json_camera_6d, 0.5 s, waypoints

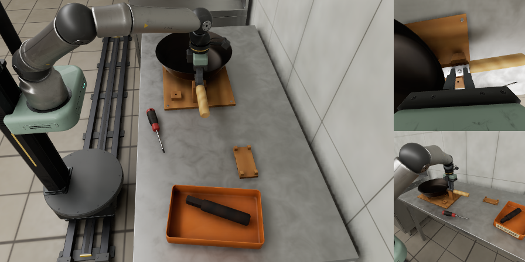R 10 -198 1069, -1 65 76, 5 76 -65, 18. Base. Camera 801, 0 -65 -76
{"arm": {"position": [0.010, -0.198, 1.069], "rotation": [0.999, -0.031, 0.036, 0.047, 0.756, -0.653], "gripper": 0.018}, "base": [0.000, 0.000, 0.000]}

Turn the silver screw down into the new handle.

{"arm": {"position": [0.009, -0.197, 1.069], "rotation": [0.985, 0.136, -0.108, -0.173, 0.744, -0.645], "gripper": 0.000}, "base": [0.000, 0.000, 0.000]}
